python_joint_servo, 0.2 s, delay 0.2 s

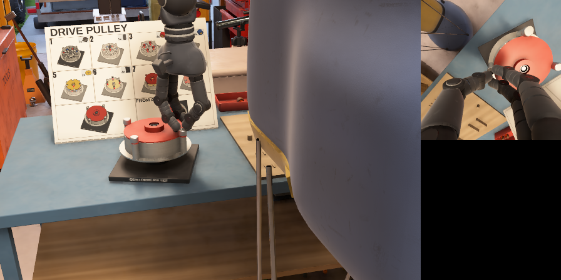R joints 91 3 -104 110 -77 -4 159, 548 171 119, 0 -1 -100, 80 61 -1, 0, tips 0 -8 174, 15 11 177, -15 4 175. Torso joints 852. Camera -428 410 534, 87 -26 -42, -30 -95 -2
arm.servo_j([1.593, 0.056, -1.815, 1.920, -1.343, -0.063, 2.775])
arm.gripper.move(0.000)
arm.move_thumb(0.000, -0.008, 0.174)
arm.move_index(0.015, 0.011, 0.177)
arm.move_middle(-0.015, 0.004, 0.175)
torso.move(0.852)

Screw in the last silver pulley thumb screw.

arm.servo_j([1.623, 0.052, -1.837, 1.927, -1.315, -0.042, 2.762])
arm.move_thumb(0.000, -0.003, 0.172)
arm.move_index(0.015, 0.004, 0.175)
arm.move_middle(-0.015, 0.003, 0.175)
torso.move(0.847)
